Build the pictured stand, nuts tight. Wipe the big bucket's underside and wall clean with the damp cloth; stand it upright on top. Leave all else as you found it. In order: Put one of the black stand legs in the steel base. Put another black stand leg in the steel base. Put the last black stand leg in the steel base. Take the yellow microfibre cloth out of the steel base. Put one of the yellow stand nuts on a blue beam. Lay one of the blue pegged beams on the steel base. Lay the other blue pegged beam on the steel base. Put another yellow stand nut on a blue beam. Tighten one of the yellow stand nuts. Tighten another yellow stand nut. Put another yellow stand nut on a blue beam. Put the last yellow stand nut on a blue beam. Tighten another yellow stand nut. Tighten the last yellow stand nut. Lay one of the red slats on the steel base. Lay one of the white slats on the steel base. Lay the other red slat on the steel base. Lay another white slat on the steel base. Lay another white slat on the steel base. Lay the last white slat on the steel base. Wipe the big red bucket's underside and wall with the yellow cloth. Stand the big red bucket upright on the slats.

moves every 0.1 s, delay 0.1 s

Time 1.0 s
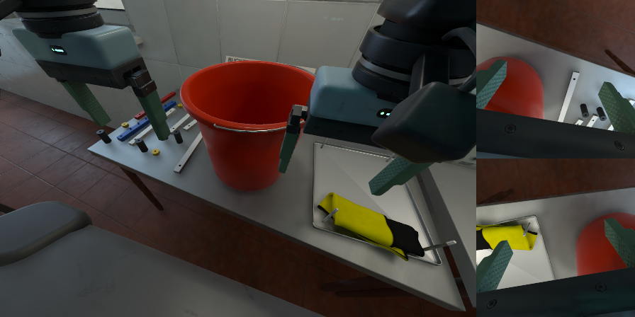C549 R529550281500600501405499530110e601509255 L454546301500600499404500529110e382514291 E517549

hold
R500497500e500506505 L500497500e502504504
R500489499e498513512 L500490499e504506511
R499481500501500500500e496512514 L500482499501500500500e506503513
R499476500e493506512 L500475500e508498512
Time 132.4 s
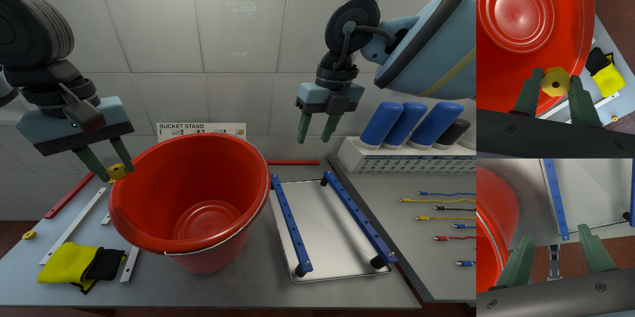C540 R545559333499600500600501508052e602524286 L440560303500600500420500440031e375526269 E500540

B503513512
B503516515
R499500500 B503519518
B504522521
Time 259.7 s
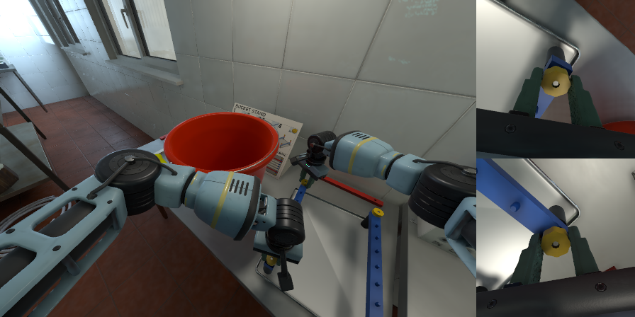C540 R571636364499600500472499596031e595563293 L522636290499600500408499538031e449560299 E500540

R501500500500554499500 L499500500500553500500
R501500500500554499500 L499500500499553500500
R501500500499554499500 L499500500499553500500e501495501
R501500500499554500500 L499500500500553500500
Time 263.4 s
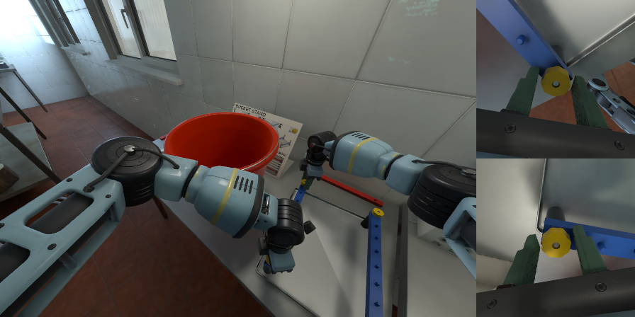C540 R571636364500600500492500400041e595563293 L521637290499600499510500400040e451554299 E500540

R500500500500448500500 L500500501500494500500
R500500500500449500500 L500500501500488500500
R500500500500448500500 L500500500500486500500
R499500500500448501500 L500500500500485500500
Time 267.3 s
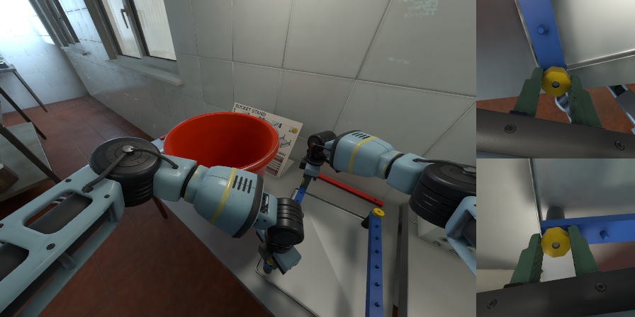C540 R571636364500600500457500410031e595563293 L521636290499600499549500413030e450554299 E500540

R500500500500541500500
R500500500500530500500
R500500501500512500500
hold
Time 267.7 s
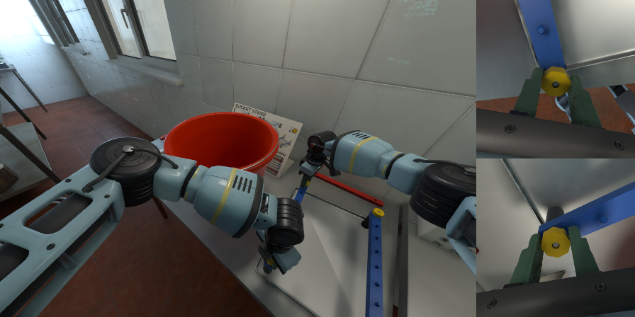C540 R571636364500600501426500433031e595563293 L521636290499600499549500413030e450554300 E500540

hold
R500500500500500500512 L500500500500500500512
hold
hold
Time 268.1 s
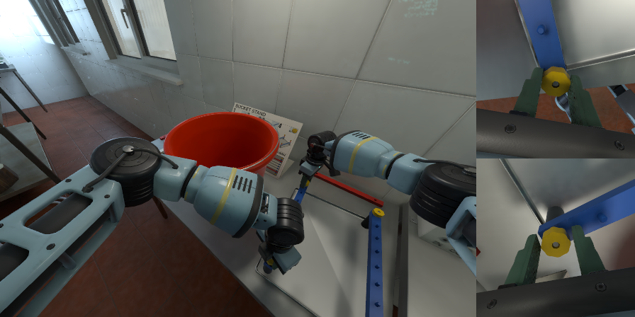C540 R571636364500600501425500434042e595563293 L521636290499600499549500413030e450554299 E500540

hold
hold
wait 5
R500497500 L499498500
R501481500 L493488497500498500500
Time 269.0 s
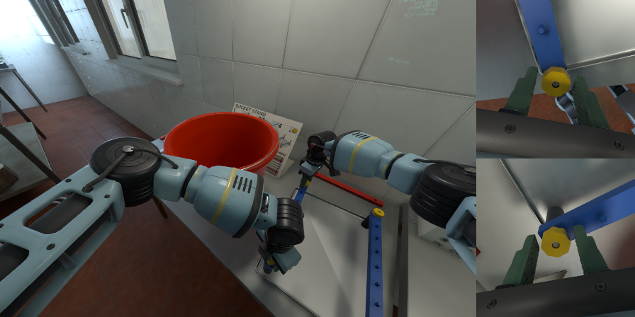C540 R571636364500600500425500434043e595563293 L521636290499600499549500413042e450554299 E500540

R501462501 L484478493500496500506e485481502
R500451500 L470482487500492500500e474481503
R499449499 L458493482500489500500e464488503
R500449500 L453499479500488500500
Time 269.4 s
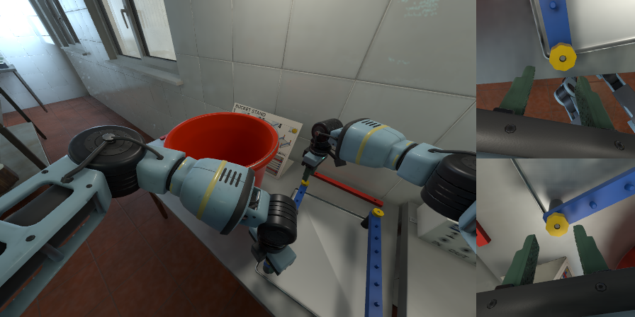C540 R571622365500600501425500434043e598556293 L514630288500600500555500416048e443548301 E500540

R501444501 L452499480500488501500
R500446500 L451499482499488501500
R500447500 L450499485500487500500
R500447500 L449499492500487500500e453494489
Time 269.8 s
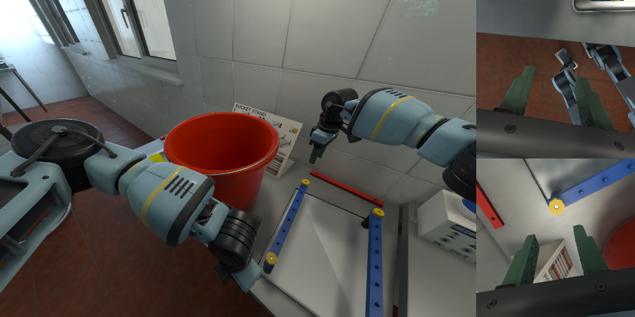C540 R572598364500600501425500434043e599545292 L493629279500600499569500428048e425546300 E500540

R500447500 L449499500500486501500
R500448500 L450499509500486501500
R500450500 L451500516499487501500
R500455500 L454500523500487500500
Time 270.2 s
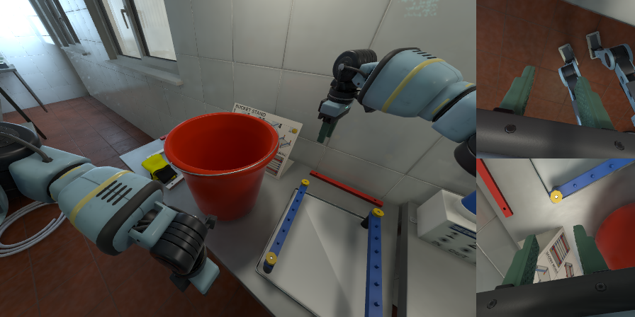C540 R572578364500600501425500434043e596534292 L474629277500600500581500442048e402544294 E500540

R500466500 L457500528500488500500
R501481500 L458500531500488501500e464495473
L459499532500488501500e470496474
L460499532500488501500e474498476
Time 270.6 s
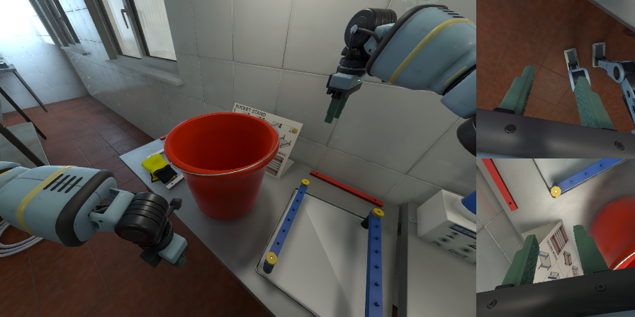C540 R572560364499600501425500434043e590527292 L454629288500600499591500459048e382542281 E500540

L461499532501488500500e479499478
L466500526500490500500
L474499520500493500500
L485500511501496501500
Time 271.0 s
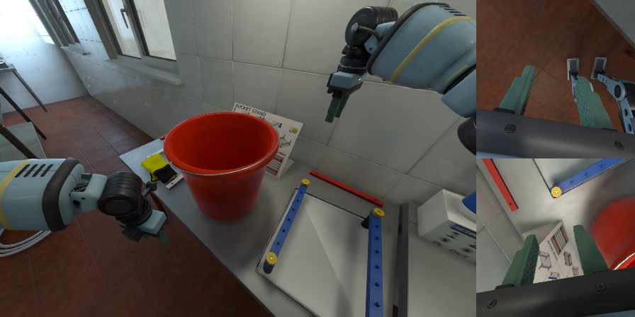C540 R572559364500600500425500434043e590526292 L436628301500600499597500476048e372542271 E500540

hold
L500500501
L500500500500500500500
hold
